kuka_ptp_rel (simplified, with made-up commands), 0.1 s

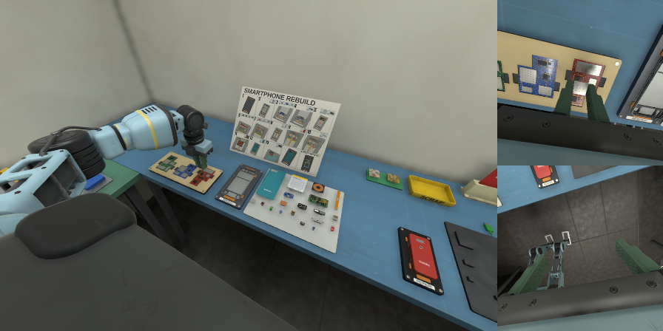R joints 21 117 14 124 120 -86 36, 335 -384 1141, 0 0 -100, 0 -100 0, 110. L joints 87 58 -73 75 79 -84 17, 535 466 883, 0 0 -100, 3 -100 0, 22. Torso joints 458. Base. Head 29 43. Camera 154 39 1380, 64 35 -68, 48 -88 0

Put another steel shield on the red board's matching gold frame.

L: PTP_REL {A1 -0.96, A2 -0.13, A3 -0.06, A4 -0.43, A5 -0.24, A6 1.05, A7 -0.26}
L: GRIP(17.6)
